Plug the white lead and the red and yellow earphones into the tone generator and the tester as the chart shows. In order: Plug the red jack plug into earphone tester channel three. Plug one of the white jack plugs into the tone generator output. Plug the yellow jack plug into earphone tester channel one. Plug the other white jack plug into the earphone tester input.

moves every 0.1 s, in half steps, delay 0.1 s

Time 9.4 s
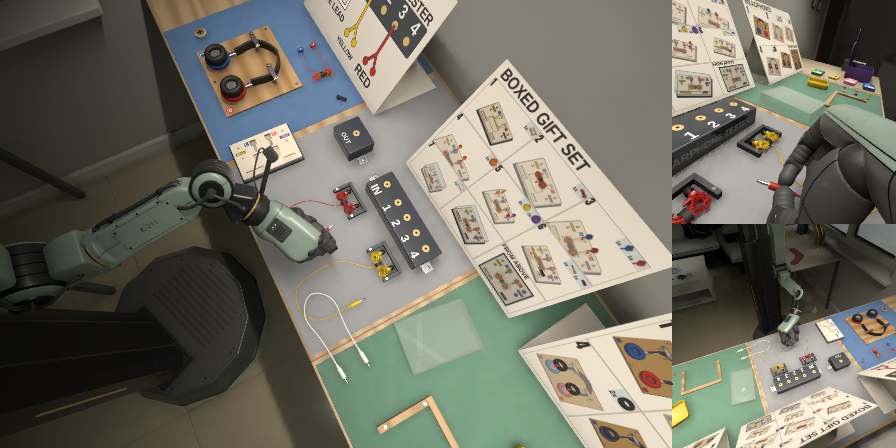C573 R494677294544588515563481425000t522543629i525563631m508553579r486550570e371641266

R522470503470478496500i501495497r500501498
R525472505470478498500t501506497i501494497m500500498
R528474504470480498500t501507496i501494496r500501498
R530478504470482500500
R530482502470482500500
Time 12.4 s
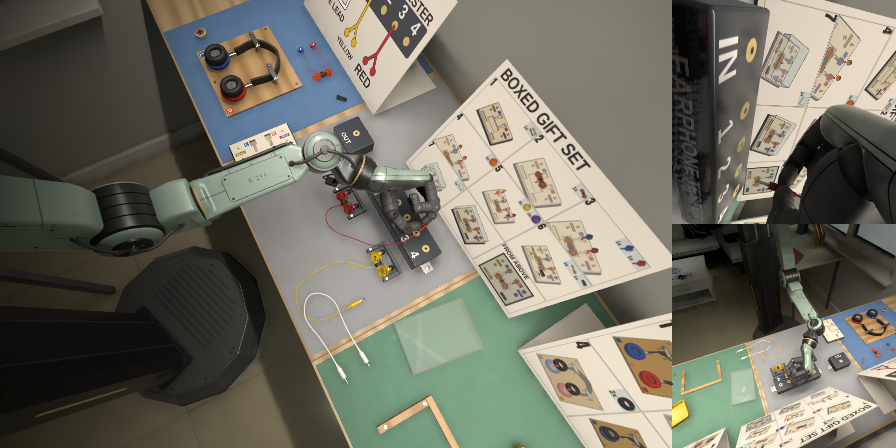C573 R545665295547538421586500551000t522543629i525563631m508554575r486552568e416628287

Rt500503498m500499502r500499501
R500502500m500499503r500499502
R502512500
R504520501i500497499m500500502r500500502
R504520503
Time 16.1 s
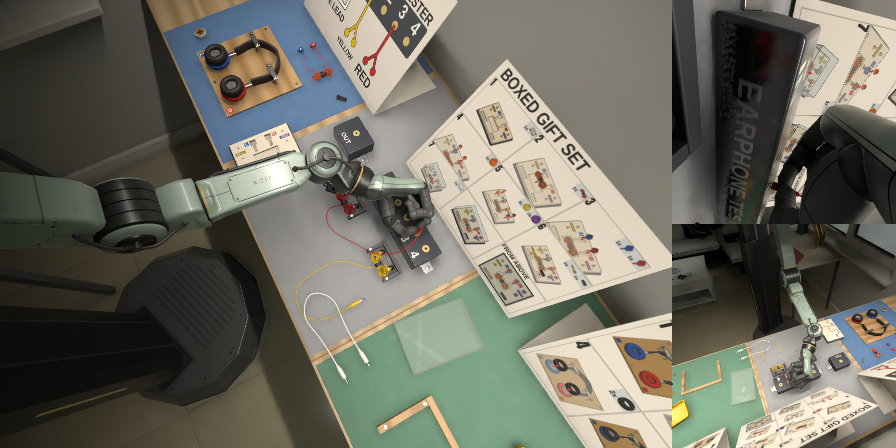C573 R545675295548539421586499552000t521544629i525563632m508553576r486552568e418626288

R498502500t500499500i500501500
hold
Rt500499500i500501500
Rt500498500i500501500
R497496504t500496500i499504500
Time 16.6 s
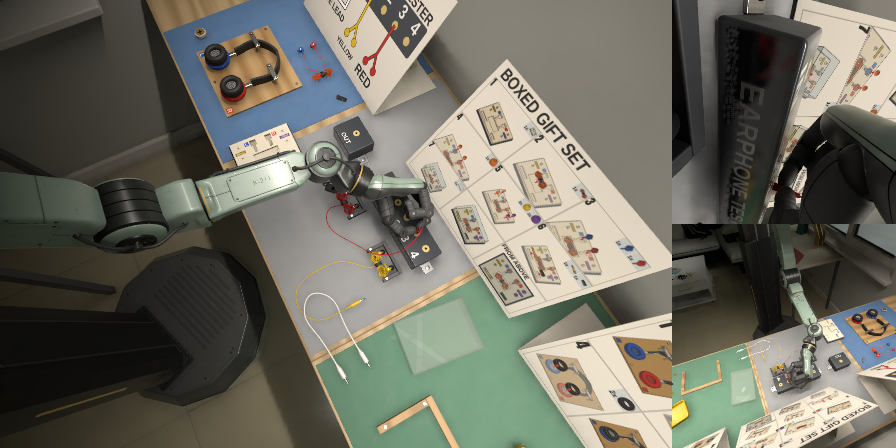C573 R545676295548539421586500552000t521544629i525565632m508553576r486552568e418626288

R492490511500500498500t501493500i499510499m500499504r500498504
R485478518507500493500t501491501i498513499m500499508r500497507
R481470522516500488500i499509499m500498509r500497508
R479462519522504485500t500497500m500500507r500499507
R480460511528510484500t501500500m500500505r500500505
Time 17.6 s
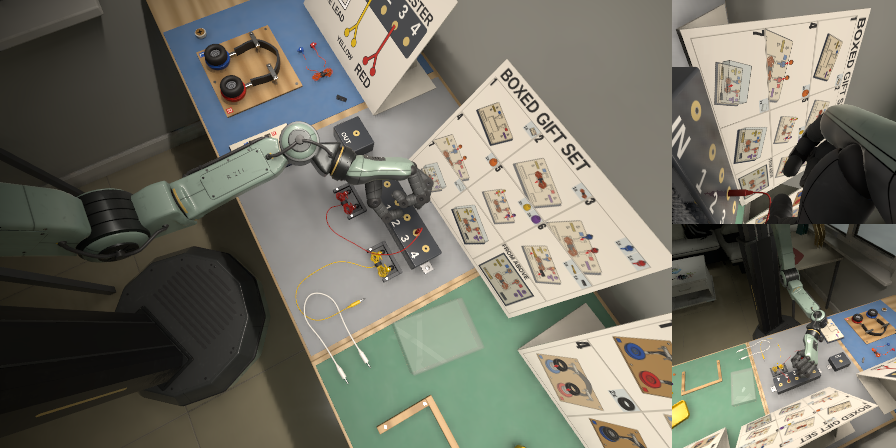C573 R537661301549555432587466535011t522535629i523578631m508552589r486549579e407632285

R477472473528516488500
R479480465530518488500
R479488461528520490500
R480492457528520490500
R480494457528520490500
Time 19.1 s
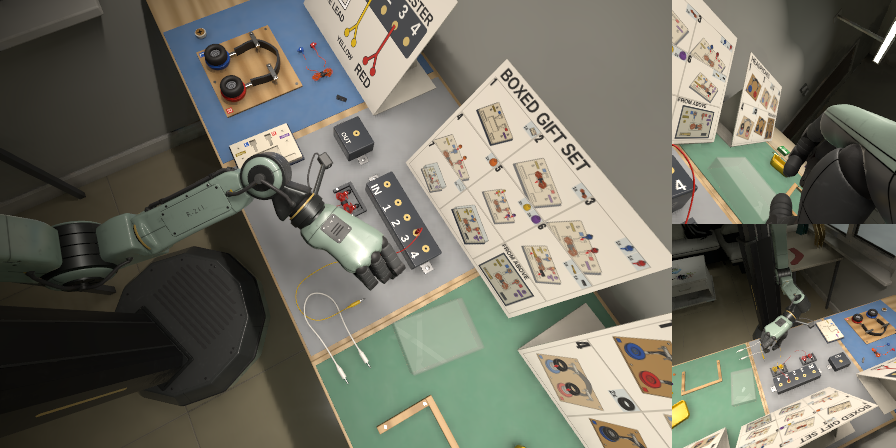C573 R519655271542584465565445447011t522535629i523578631m508553589r486549579e393638274

R481522463523526493500
R481524463523526493500
R480526465523528493500
R480524465521528493500
R480524465519528492500
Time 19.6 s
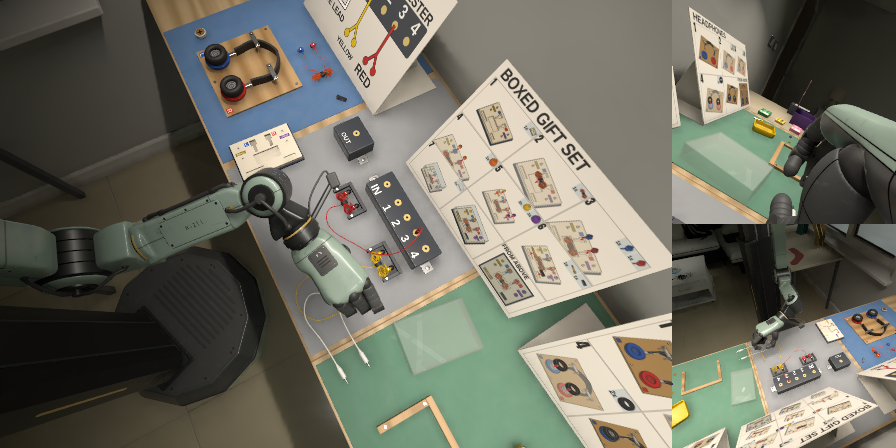C573 R513661261541588475544457421011t522535629i523578631m508553589r486549579e392638272

R480524465519530494500
R480522465519530494500
R480522465519530492500
R481522463517532492500
R481520463517532492500
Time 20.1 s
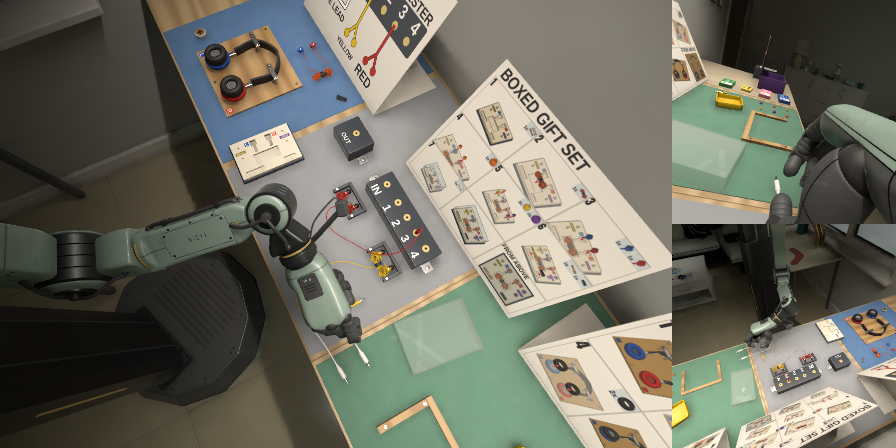C573 R508668252542589480516471406011t522535629i523578631m508553589r486549579e392638271

R481520463515532492500
R480520465513534492500
R480520465513534494500
R481518463513534494500
R483518463511534493500
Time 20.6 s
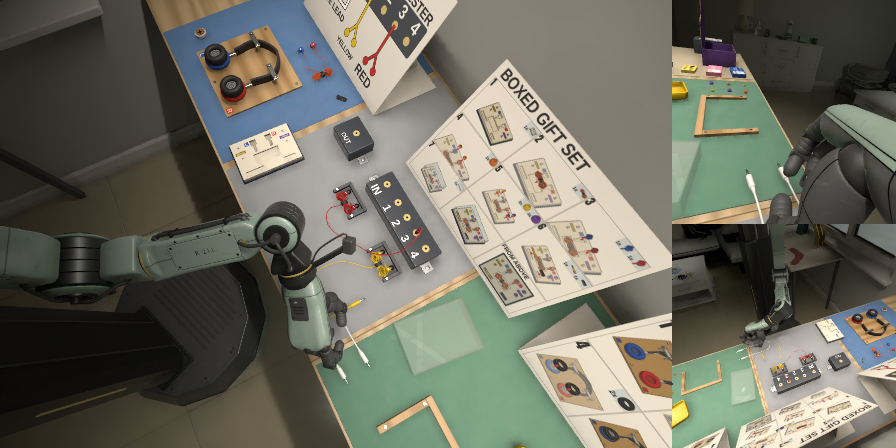C573 R502674242543588480484486402011t522535629i523578631m508553589r486549579e394638269

R481518463511534493500
R481518463509534493500
R482518465507534493500
R485514474507528495500
R488510482504520499500
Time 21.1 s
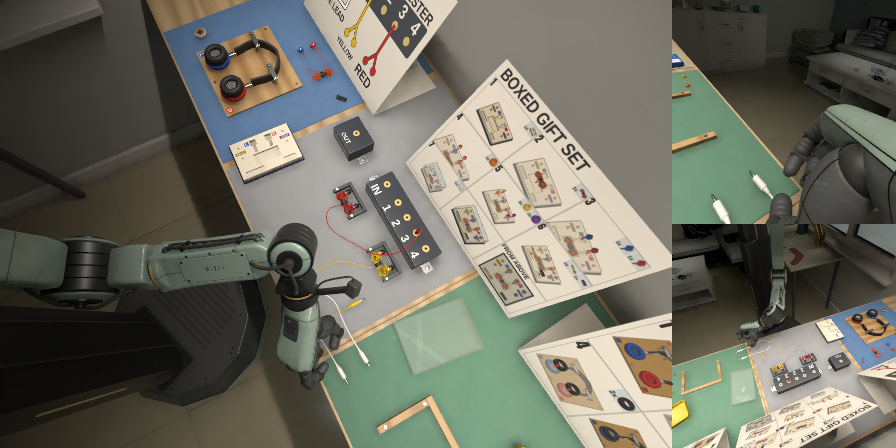C573 R497679231542587474452498412011t522535629i523578631m508553589r486549579e398637268

R495506491502512500500
R498502498
hold
R500498500
hold
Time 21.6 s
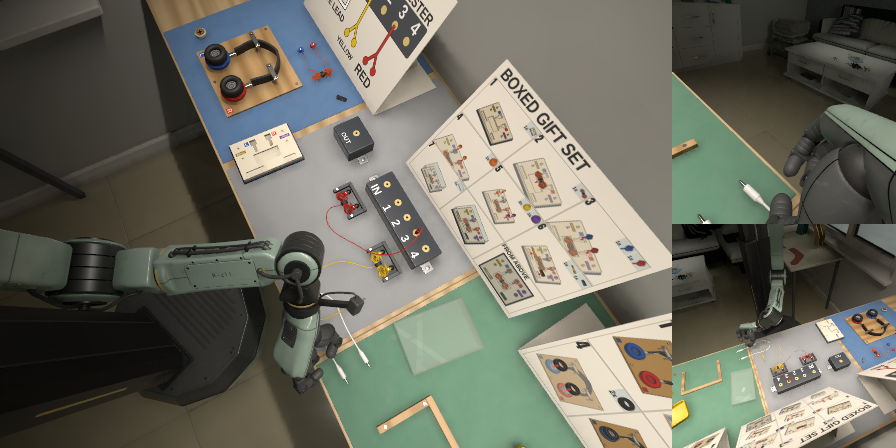C573 R495681229541587472444500417011t522535629i523578631m508553589r486549579e400636267

hold
R507506495
R515512490500502500500
R520514487500504500500
R520514487500504500500
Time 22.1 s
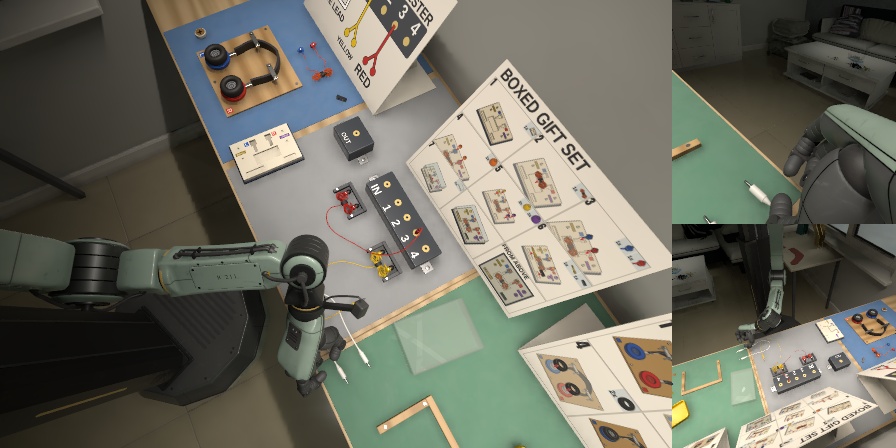C573 R497682227540587472443500418011t522535629i523578631m508553589r486549579e402636267

R520516487
R518518488500502498500
R511520491500504500500
R509520495
R504516499
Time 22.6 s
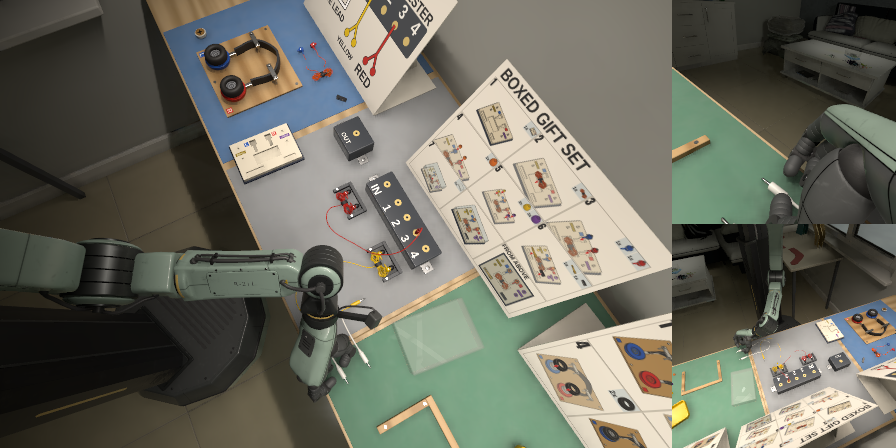C573 R502687224539587470440500420011t522535629i523578631m508553589r486549579e409633266

R500510500
R500504500500500498500
hold
R500502500
hold
Rt500501500i500498500
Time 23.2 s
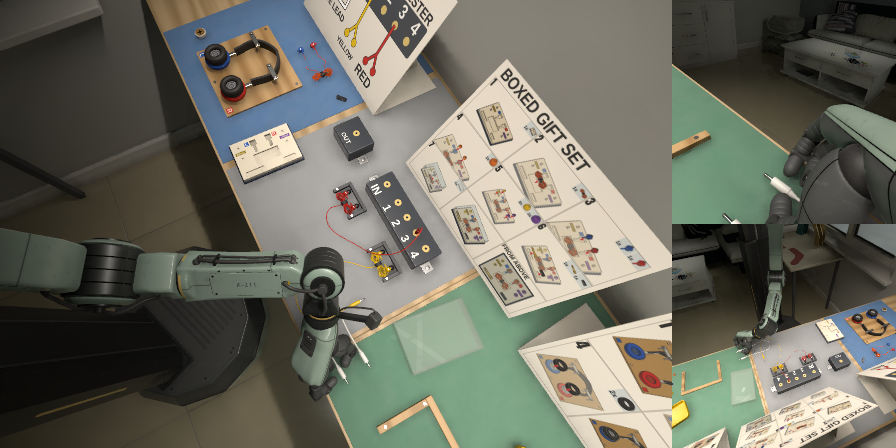C573 R502689224540587471440500420011t522535629i523578631m508553589r486549579e409633266

Rt500504500i501495500
hold
Ri501495500
Ri500495500
Rt499502500i500495500
Rt499502500i500495500
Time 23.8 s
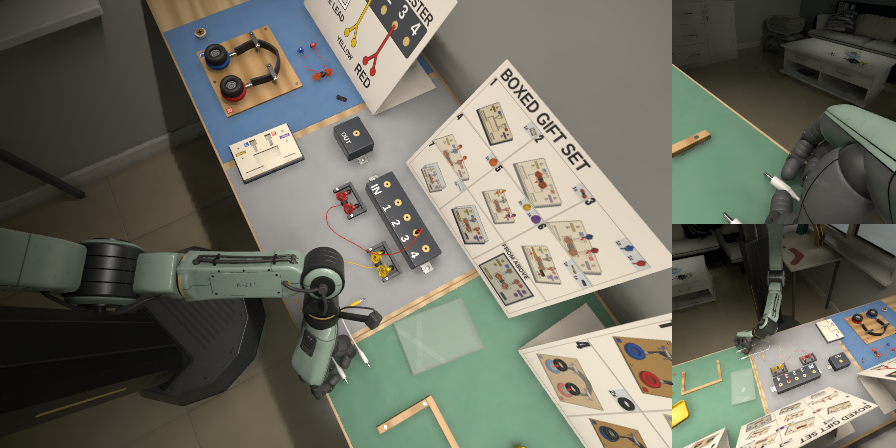C573 R502689224540587471440500420004t523539629i524571631m508553589r486549579e409633266

Rt499503500i500495500
Rt500504500i501495500
Rt500504500i501495500
Rt499500499i500499499
Rt500502498i501497497m500500499r500500499
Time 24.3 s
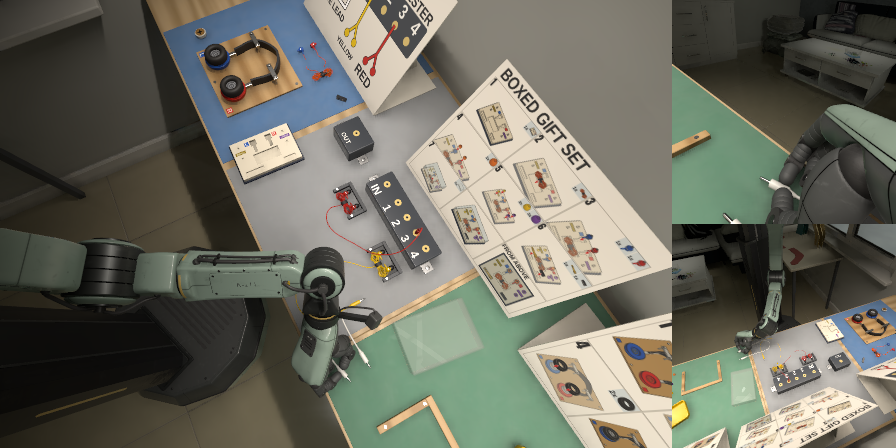C573 R502689224540587471440500420000t523541629i525565632m508553589r486549579e409633266

Rt500503498m500500496r500500497
Rt500504499i501496499r500500496
Ri500497499m500500496
Rm500500496r500500497
Rt500504498i500497498m500500496r500500497
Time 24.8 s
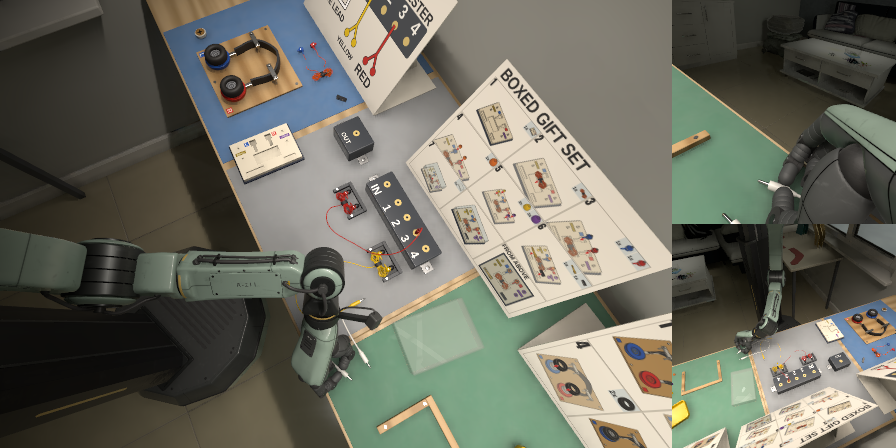C573 R502689224540587470440500420000t523542628i526564631m508553585r486549576e409633266

R500500500t501506498i501495498m500500496r500500497
R500494502m500500496r500501497
R497484504r500501497
R497468506498492498500t500503499i500497498m500501497r500501497
R495456507496482497500m500501499r500501498
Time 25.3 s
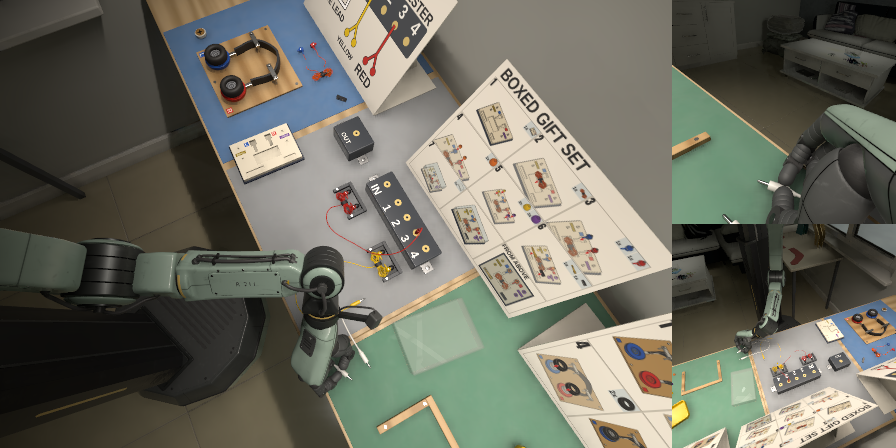C573 R502688224540587471440500420000t523542628i525564631m508553579r486550571e409633266

R492448515496474501500
R489446523493468507500t500504498i501496497
R490450531492466511500t500505498i501495497m500500499r500501499
R489454539490466513500
R486458543490466513500t500506498i501494497m500500498r500501499
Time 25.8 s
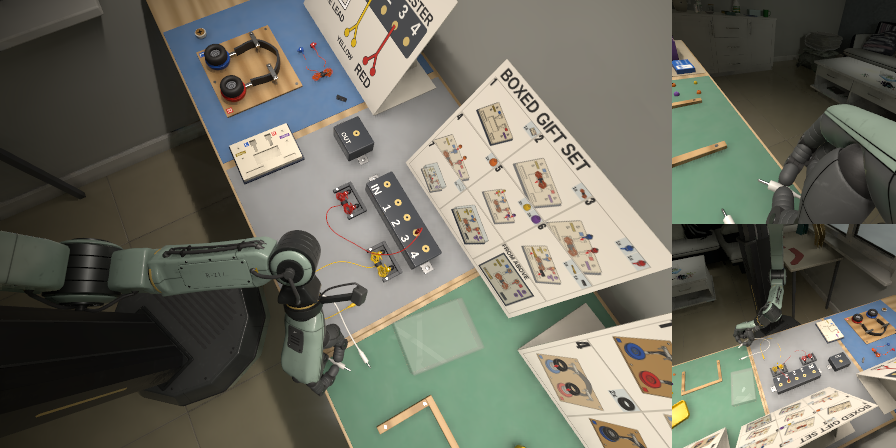C573 R500674230543587477462495408000t523542629i525564631m508554578r486551569e398637267

R486460545490466513500t501507497i501493496
R486462546488468513500r500500499
R485464548488468513500
R487466549488468513500
R485468550488468513500
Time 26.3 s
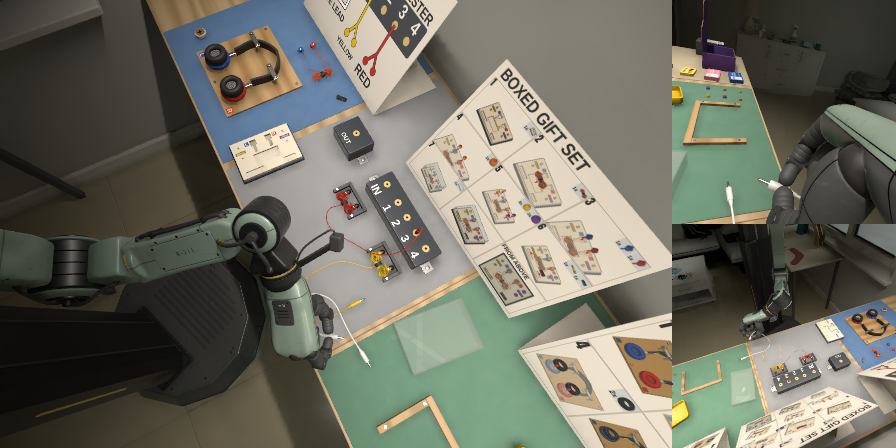C573 R496663243538591481495482402000t523542629i525564631m508554576r486552568e390639269

R483472552488468515500
R483472552488468515500
R481474552488468515500
R481476554486468512500
R479480554486468512500
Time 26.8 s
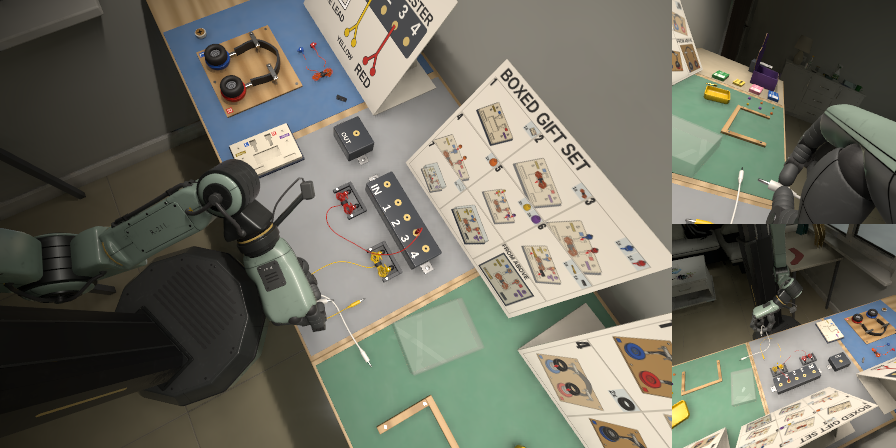C573 R491655257531593481528472408000t523542629i525564631m508554576r486551568e384640270

R476484555486468514500
R476484555486468514500
R478486556484470512500
R476488555484470512500
R474490557484468512500
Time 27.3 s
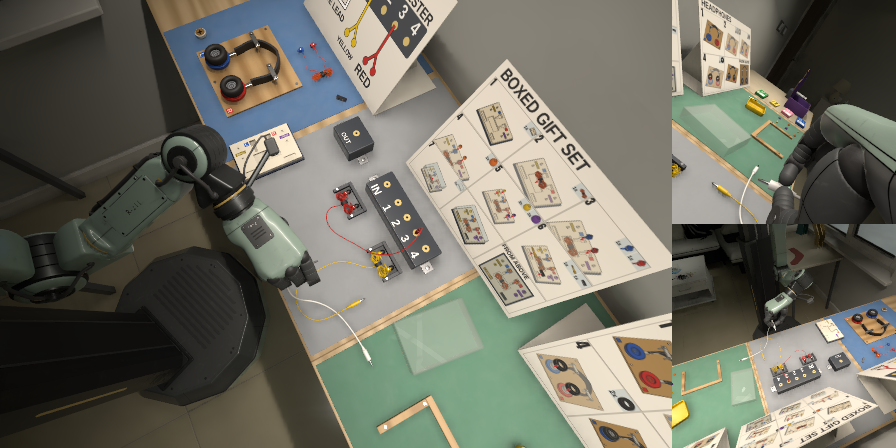C573 R485650273526593475557464426000t523542629i525564631m508554576r486551568e379640270

R474490555484468512500
R474490555484470512500
R474490557484470512500
R476490557482470512500
R474488557483470510500
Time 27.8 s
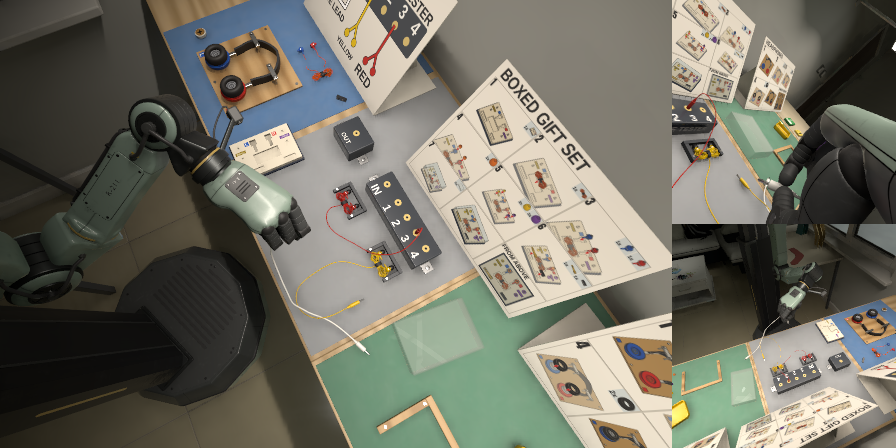C573 R478647288524591467580462453000t523542629i525564631m508554576r486551568e376641269

R474484555483470510500
R475478551481470508500
R477472549481470508500
R477466547481470506500
R478460543479470505500
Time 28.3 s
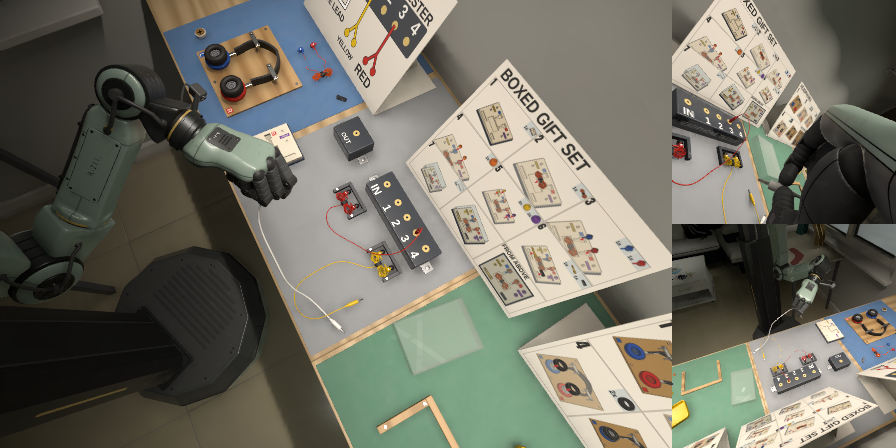C573 R472642301527587458591463482000t523542629i525564631m508554576r486551568e375640271

R481454538477472503500
R483452534477472503500
R484448528475474503500
R485446522471476502500
R487444520472476500500t501505498i501494497
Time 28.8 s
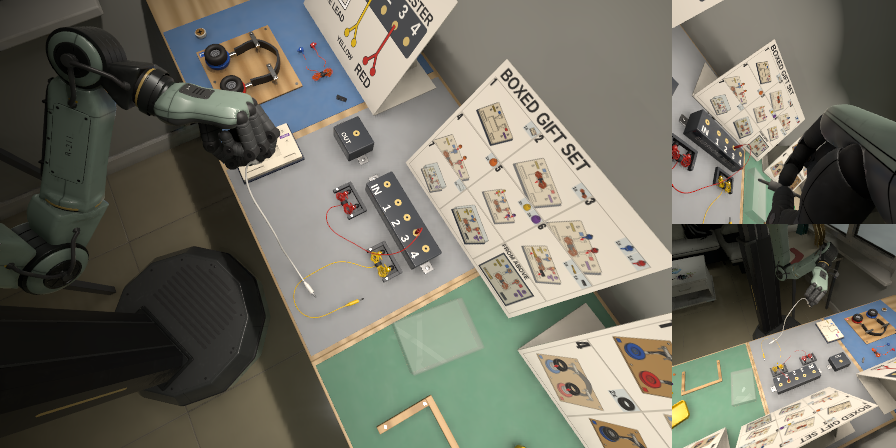C573 R466628313538577448593467519000t523542629i525564631m508554576r486551568e377640275

R489444519472476500500t501506497i501493496
R490444517470478500500i501494497
R490448517470480500500t501505498i501495497
R490456515469482502500i501494497
R492462511467484502500i501495497
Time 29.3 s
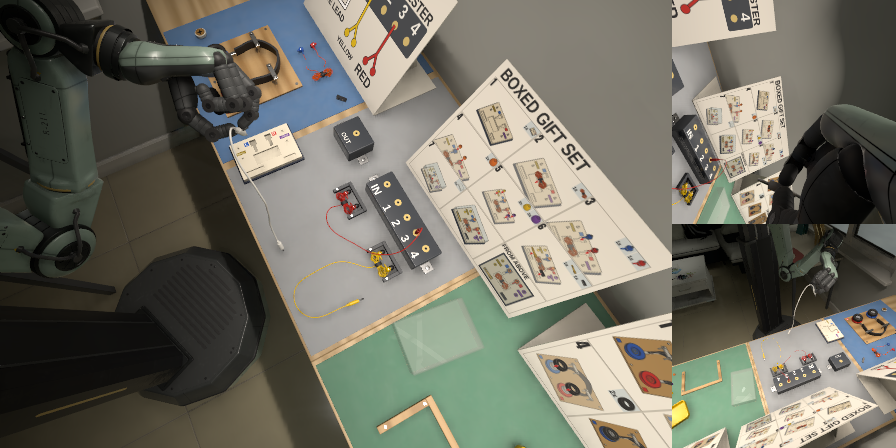C573 R464612317550560438585477547000t523542629i525564631m508554576r486551568e379639281

R493470509467486504500t501503499i501497498
R495476507467486504500m500500502r500500501
R497484506471490502500t500503499r500499502
R497492504480494501500m500500503r500499503
R498496502490496501500
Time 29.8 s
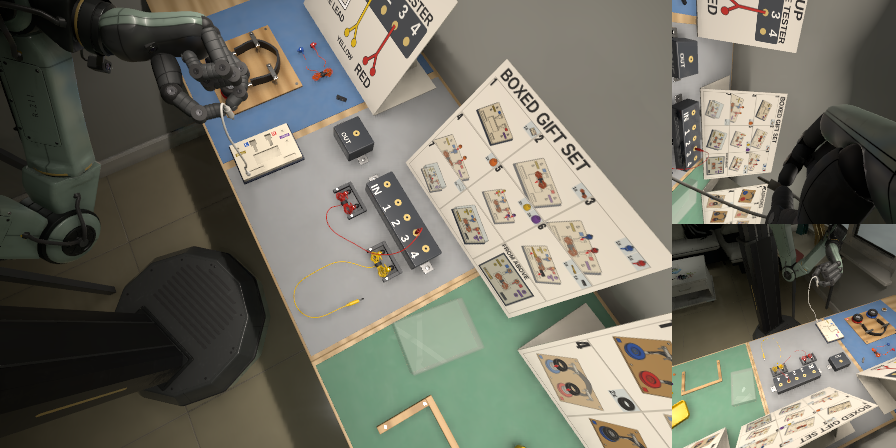C573 R462603320557542430578496562000t523542629i525564631m508554577r486551568e381638287

R500498500
hold
hold
hold
hold
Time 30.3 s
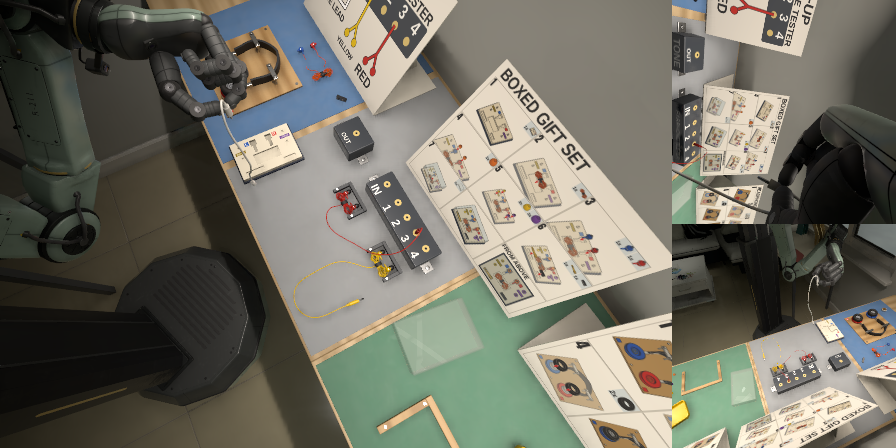C573 R462602320559539429577500563000t523542629i525564631m508554579r486550571e381638287

hold
hold
hold
hold
hold
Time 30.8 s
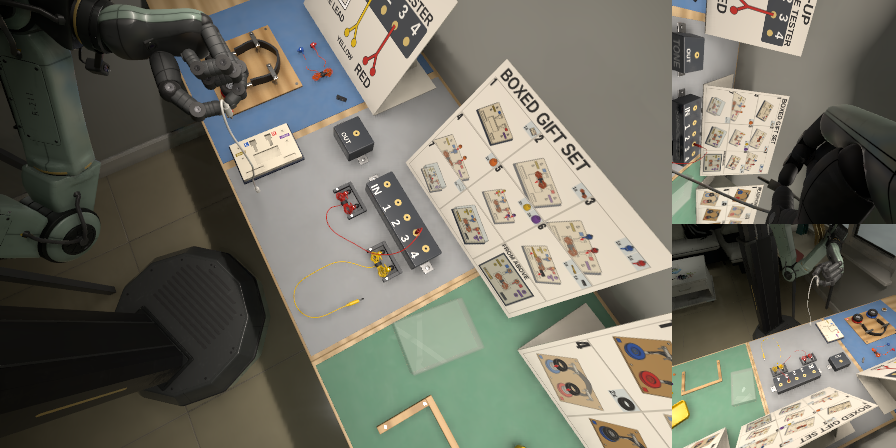C573 R462602320559539429577499563000t523543629i525564631m508554579r486550571e381638287

hold
hold
hold
hold
hold
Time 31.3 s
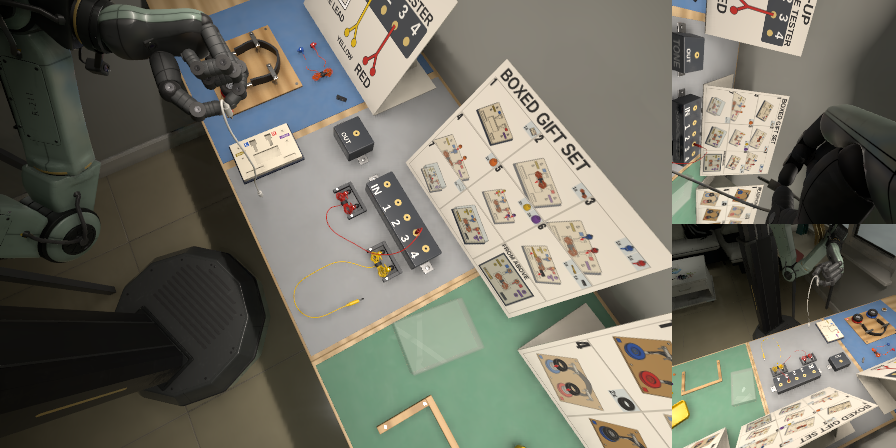C573 R462602320559539429577499563000t523543629i525564631m508554579r486550571e381638287

hold
hold
hold
hold
hold
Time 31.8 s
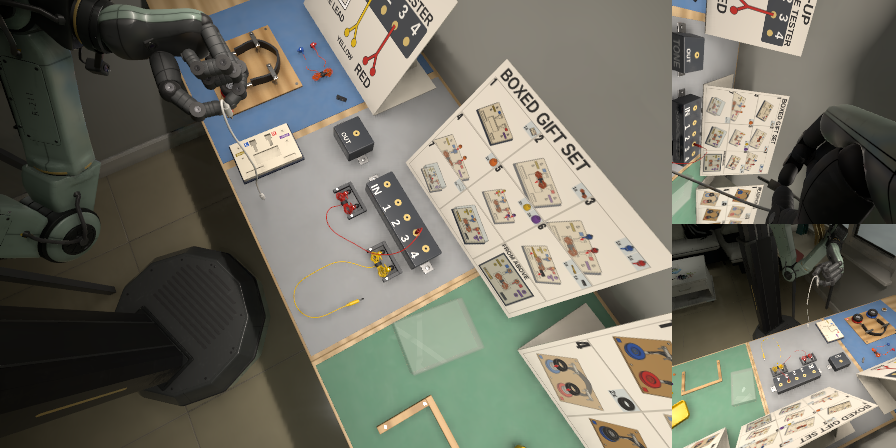C573 R462602320559539429577499563000t523543629i525564631m508554579r486550571e381638287

hold
hold
hold
hold
hold
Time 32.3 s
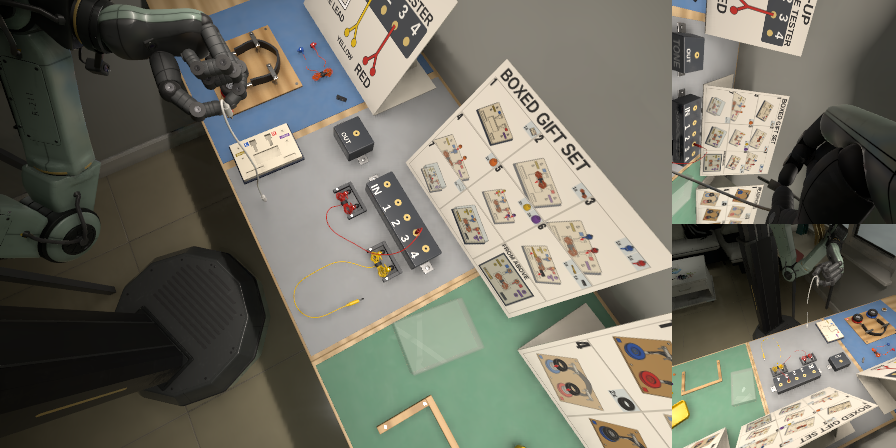C573 R462602320559539429577499563000t523543629i525564631m508554579r486550571e381638287

hold
hold
hold
hold
hold
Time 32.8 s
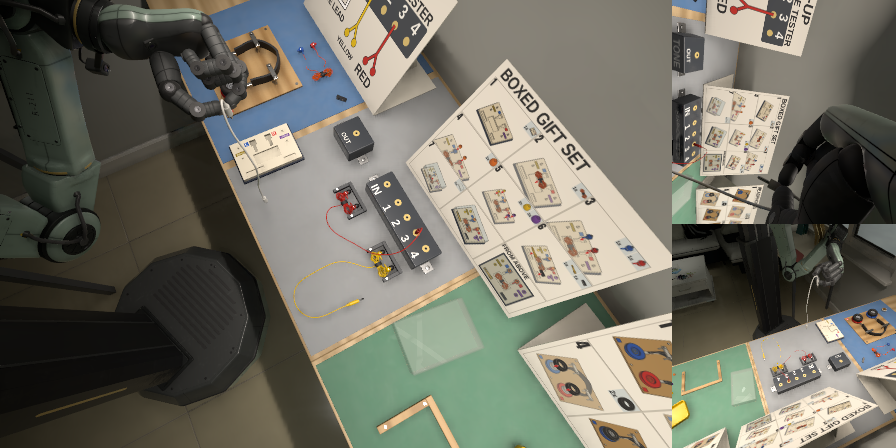C573 R462602320559539429577499563000t523543629i525564631m508554579r486550571e381638287

hold
hold
hold
hold
hold
R506506503
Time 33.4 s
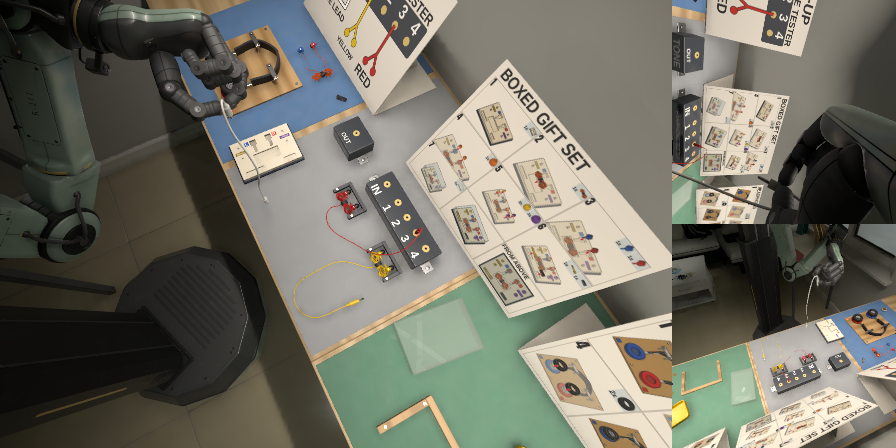C573 R462602320559539429577499563000t523543629i525564631m508554579r486550571e381638287

R511512508
R521522511496504501500
R533532510490508501500
R544546502488510500500
R552556491488512502500t501503498
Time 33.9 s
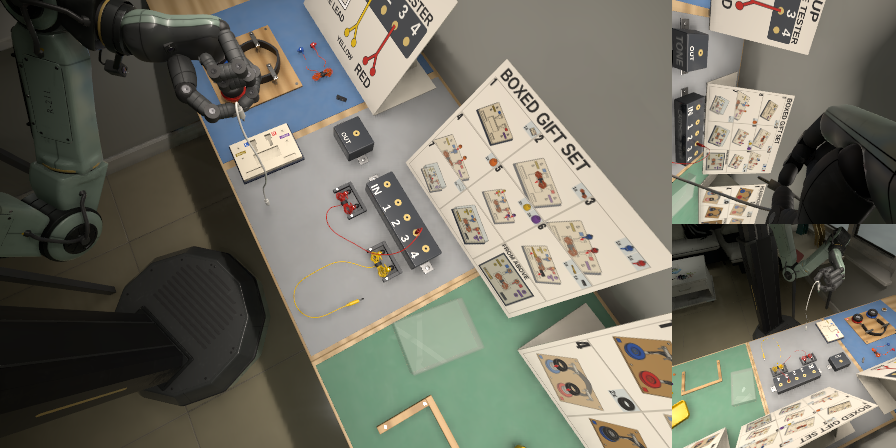C573 R467607322556536425580502561000t523543629i525564631m508554579r486550571e382638287

R559564482487514504500t501504498i500496498
R561568480489514505500m500500499r500501498
R562570488489512505500t501505498i501495497m500500498
R563570500489508505500i501494497m500500497r500501498
R560568518492504503500t501506497i501494496
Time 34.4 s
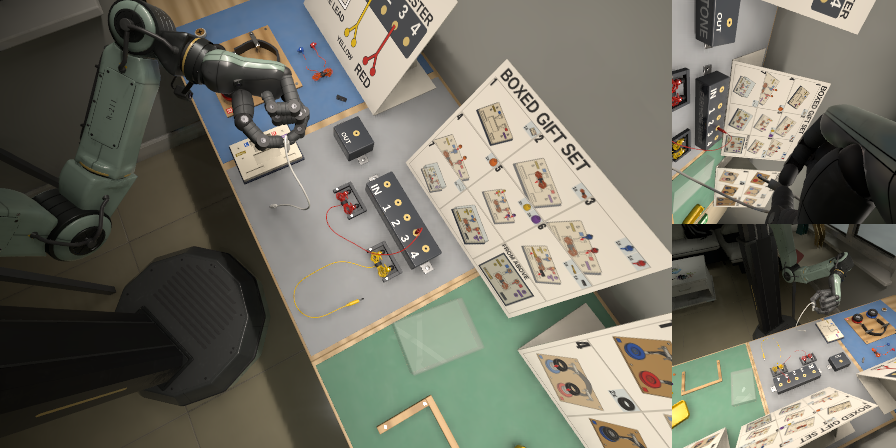C573 R482624317544528415587512548000t523543629i525564631m508554578r486551569e387637288

R556568532r500500499
R551564543509494491500
R548560551520488485500
R543558556518486488500
R538556562511486495500
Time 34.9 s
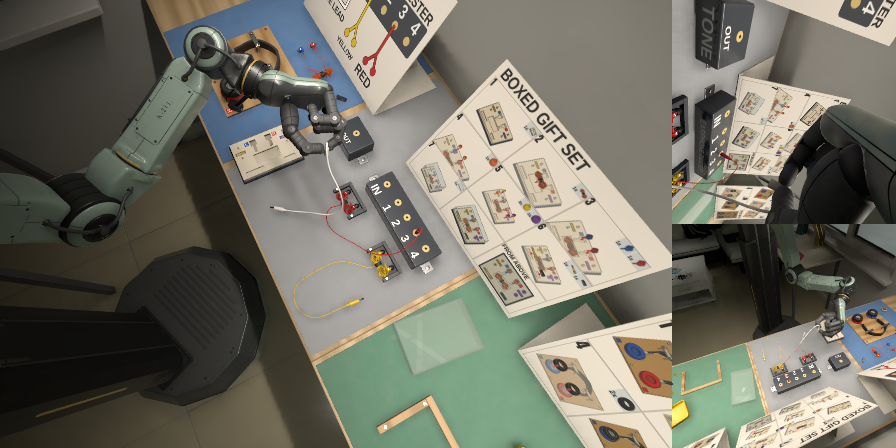C573 R498642326545528415587507549000t523542629i525564631m508554576r486551568e393634293

R535554569506488501500
R533552573504488503500
R531552573501488504500
R529550570503488506500
R524542562505490505500
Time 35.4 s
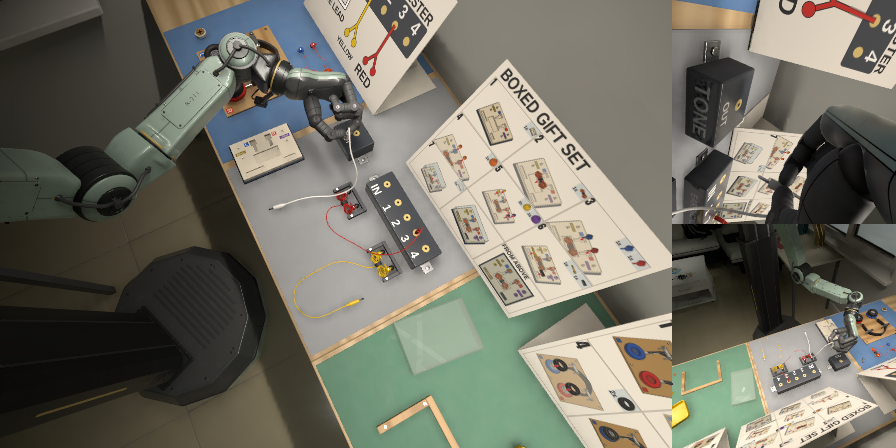C573 R508657345553531421582504557000t523542629i525564631m508554576r486551568e401628304

R517534551508490503500
R513522536512492502500
R507512521514494500500
R503506508510496499500
Rt500504498i501496498
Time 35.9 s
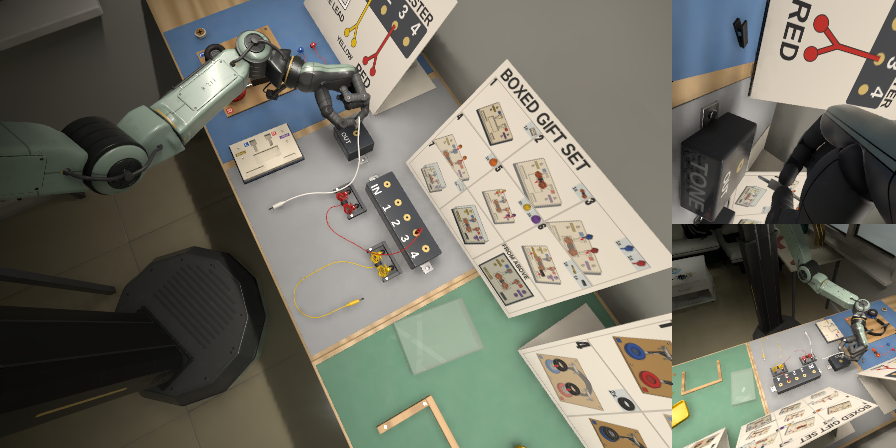C573 R513666357557537427578502562000t523542629i525564631m508554576r486551568e406623312

Rt500503499i500497499
Rm500500502r500499501
Rr500499502
R500502500m500500503
R502508498
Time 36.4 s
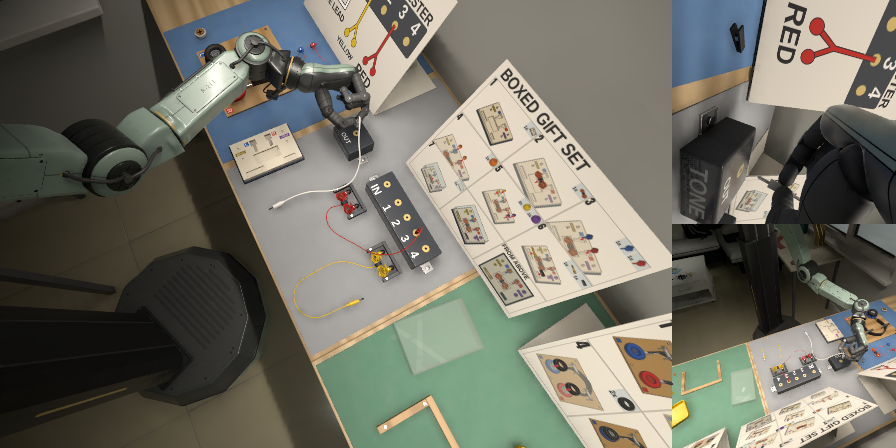C573 R513666357558539428578500563000t523542629i525564631m508554577r486551569e406623311

R503516496
R503516496
R500514498
R500510500
R500510500
